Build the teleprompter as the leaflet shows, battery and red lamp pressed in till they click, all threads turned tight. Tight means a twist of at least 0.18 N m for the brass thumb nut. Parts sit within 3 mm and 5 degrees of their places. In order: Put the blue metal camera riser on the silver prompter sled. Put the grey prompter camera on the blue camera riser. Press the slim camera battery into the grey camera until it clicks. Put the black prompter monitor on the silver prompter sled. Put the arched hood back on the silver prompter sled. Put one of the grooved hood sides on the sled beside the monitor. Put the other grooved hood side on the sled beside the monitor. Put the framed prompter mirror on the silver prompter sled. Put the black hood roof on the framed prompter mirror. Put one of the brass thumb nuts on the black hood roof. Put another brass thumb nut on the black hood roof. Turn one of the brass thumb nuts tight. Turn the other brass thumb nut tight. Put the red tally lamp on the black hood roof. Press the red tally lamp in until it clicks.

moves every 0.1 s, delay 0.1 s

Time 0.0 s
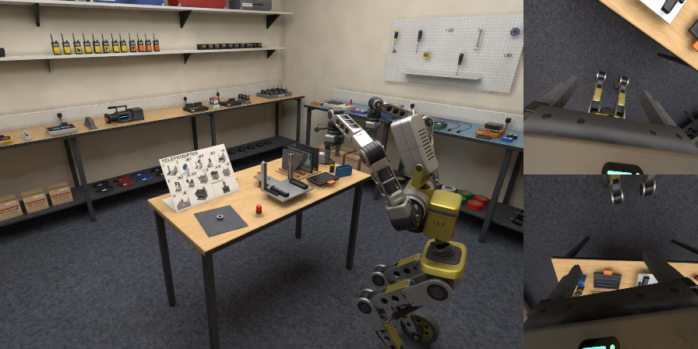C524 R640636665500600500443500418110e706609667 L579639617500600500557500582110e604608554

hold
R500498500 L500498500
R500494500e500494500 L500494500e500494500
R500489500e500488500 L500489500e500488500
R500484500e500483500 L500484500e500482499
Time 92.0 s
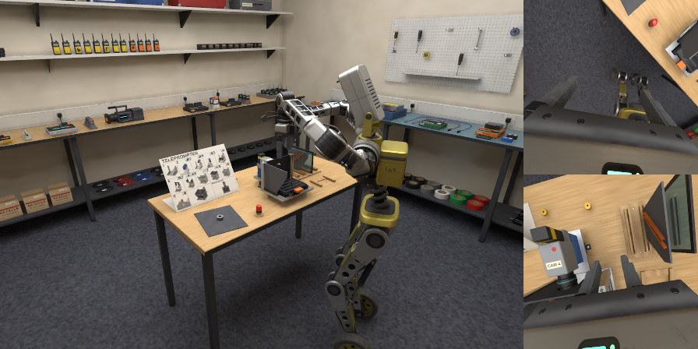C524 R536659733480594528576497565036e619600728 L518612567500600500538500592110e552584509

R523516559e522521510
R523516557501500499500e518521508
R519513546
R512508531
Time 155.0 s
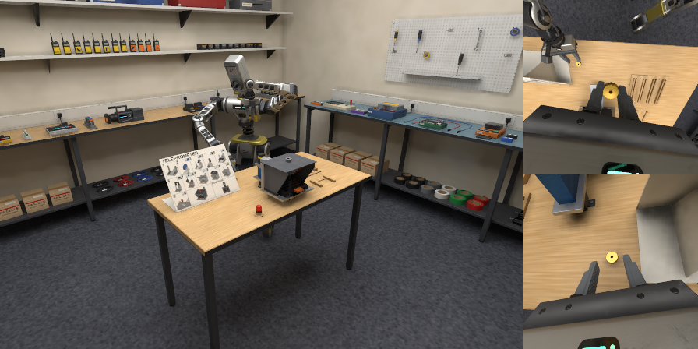C524 R446705738554571455436500423044e380642820 L475625773500600500587500550025e542585794

hold
hold
hold
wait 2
R503506498
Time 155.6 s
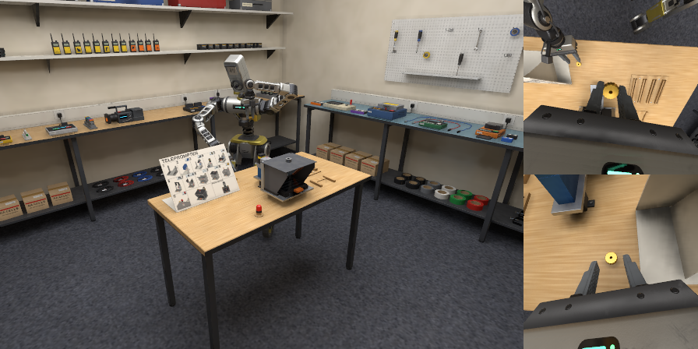C524 R446705737554571455436500423044e380643820 L475625773500600500587500550025e542585794

R507514496
R510521494
R510524493
R508519495
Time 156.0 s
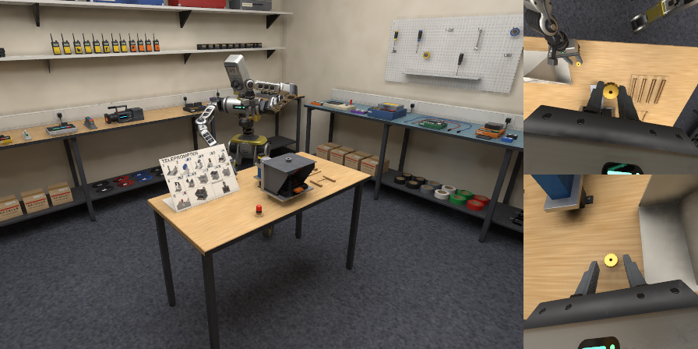C524 R449712735554571455436500423044e385647820 L475625773500600500586500550025e542585794

R504511498
R501504499
hold
hold
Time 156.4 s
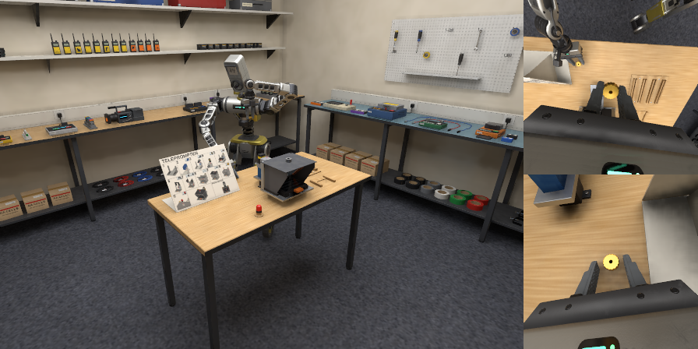C524 R450716734554571455436500423044e391652820 L475625773500600500587500550025e542585794

R499500500500500500460
R499500500500500500460
R500500500500500500465
hold
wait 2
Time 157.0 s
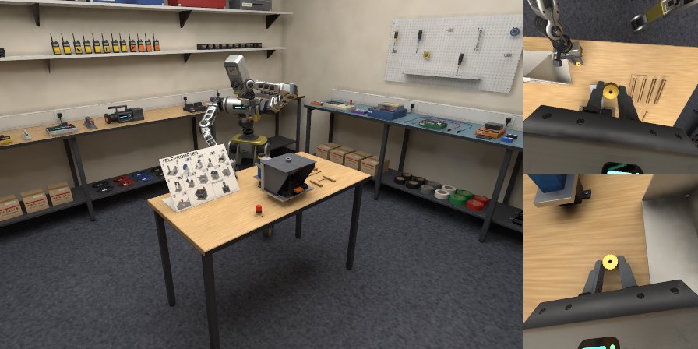C524 R450716734554571455436500423026e391652820 L475625773500600500587500550025e542585794

R499493500
R497484503501500501500
R487472513503500504500
R477464525505500506500
